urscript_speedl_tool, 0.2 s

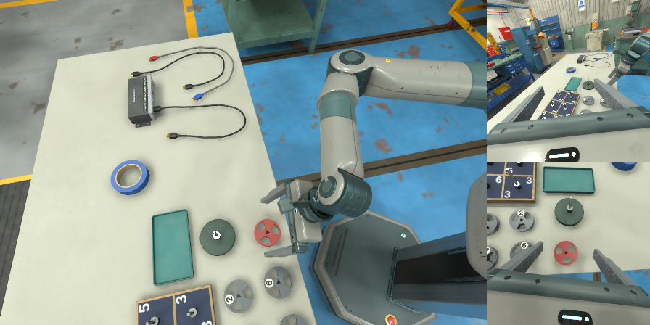R 46 642 147, -47 88 -1, -3 0 100, 128. L 23 407 -243, -57 28 77, 81 3 59, 128. Camera 710, -3 89 46, 100 3 0

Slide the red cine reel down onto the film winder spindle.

speedl(in_tool([-0.017, -0.007, 0.026, -0.02, 0.03, -0.01]), a=5) # right
rq_move(62) # right
speedl(in_tool([0.000, 0.000, 0.000, 0.00, 0.00, 0.00]), a=5) # left
rq_move(0) # left
